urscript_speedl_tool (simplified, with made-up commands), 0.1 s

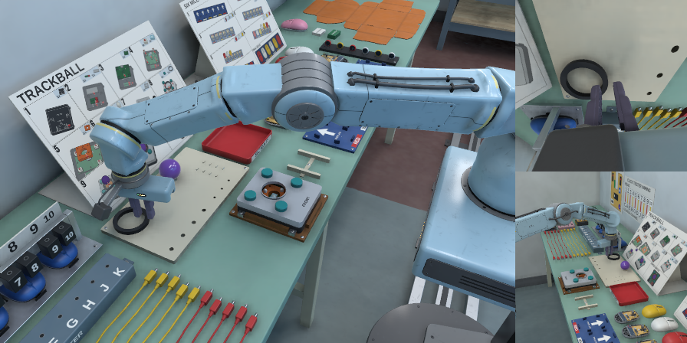R -238 632 621, 1 100 0, 98 -1 -19, 17. Camera 680, 0 65 76, 100 0 0

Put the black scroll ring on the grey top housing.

speedl(in_tool([0.004, -0.001, 0.056, 0.00, 0.00, 0.00]), a=5)
rq_move(196)
